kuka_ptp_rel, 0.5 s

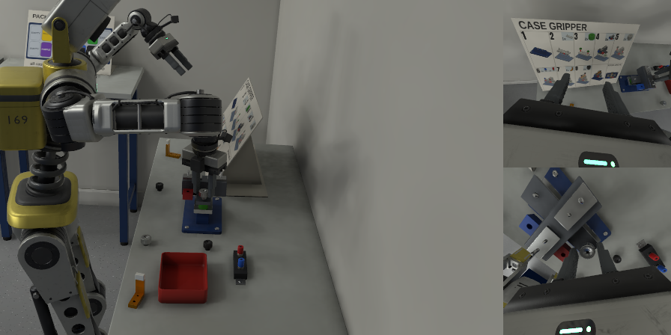R joints 103 30 -116 114 91 -65 -146, 384 -86 113, 5 5 -100, 74 -67 0, 35. L joints -1 66 40 126 -89 87 -1, 393 355 329, 66 -34 -67, -46 -89 0, 62. Torso joints 473. Base. Camera 99 -1420 821, 27 87 -42, 96 -26 8

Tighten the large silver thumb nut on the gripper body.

R: PTP_REL {A1 -0.14, A2 -1.61, A3 0.22, A4 -1.74, A5 2.03, A6 -2.06, A7 -0.84}
